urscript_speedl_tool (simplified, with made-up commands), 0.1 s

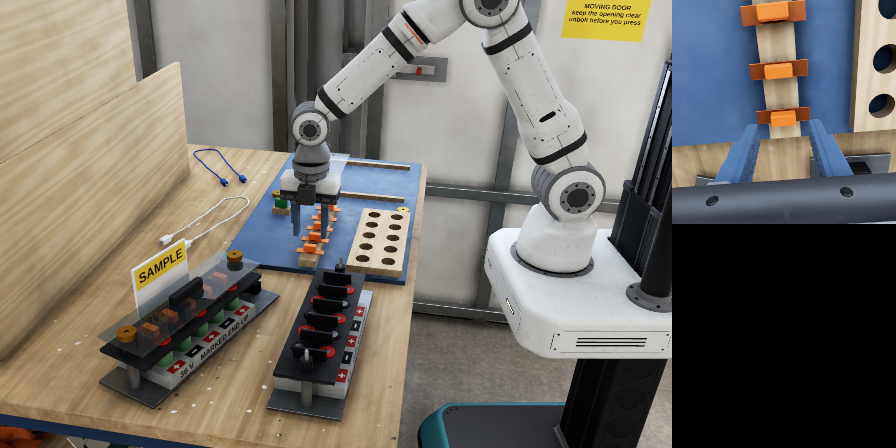R -37 587 1078, 0 100 0, 98 0 -18, 44. Camera 667, 1 47 88, 100 -2 0

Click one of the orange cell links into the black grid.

speedl(in_tool([0.001, 0.000, 0.052, 0.00, 0.00, 0.00]), a=5)
rq_move(152)
